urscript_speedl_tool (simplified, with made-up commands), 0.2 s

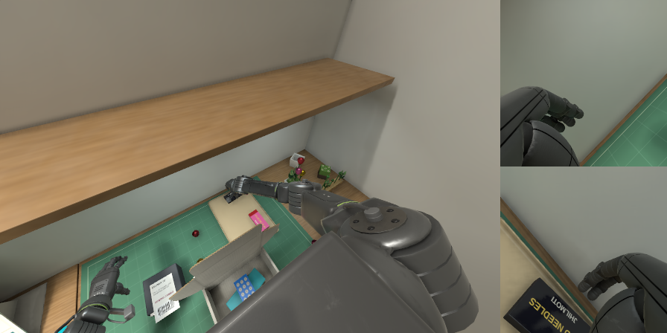R -92 753 510, 6 99 9, -63 -3 78, 62, tips 13 2 105, 20 76 105, 5 77 105, -8 34 56, -18 33 50. L -400 628 108, -13 94 31, 37 34 -86, 81, tips 13 10 103, 18 -89 104, 3 -89 105, -11 -90 102, -24 -88 86. Base. Head -33 47. Camera 801, 0 73 68, 100 0 0

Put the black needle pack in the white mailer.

right: speedl(in_tool([0.007, 0.000, 0.061, 0.00, 0.00, 0.00]), a=5)
right: rq_move(61)
right: set_thumb([0.000, 0.000, 0.000])
right: set_index([0.000, 0.000, 0.000])
right: set_middle([0.000, 0.000, 0.000])
right: set_ring([0.000, 0.000, 0.000])
right: set_little([0.000, 0.000, 0.000])
left: speedl(in_tool([0.000, 0.000, 0.000, 0.00, 0.00, 0.00]), a=5)
left: rq_move(0)
left: set_thumb([0.000, 0.000, 0.000])
left: set_index([0.000, 0.000, 0.000])
left: set_middle([0.000, 0.000, 0.000])
left: set_ring([0.000, 0.000, 0.000])
left: set_little([0.000, 0.000, 0.000])
set_base([0.000, 0.000, 0.00])
set_head([0.00, 0.00])
